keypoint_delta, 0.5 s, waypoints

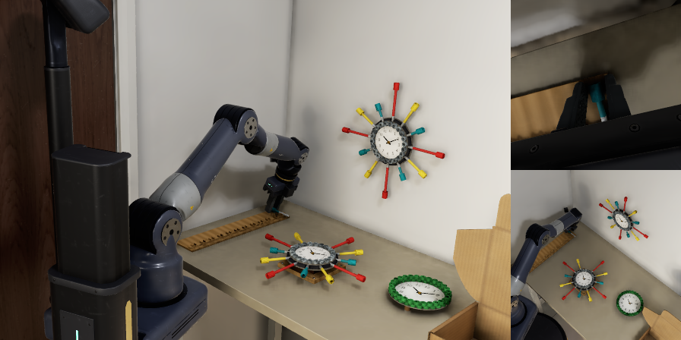R 85 786 1993, -25 93 25, 71 0 70, 24. Camera 1607, 1 31 95, 100 -4 0

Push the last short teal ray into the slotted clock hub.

R500498500510500511490500489
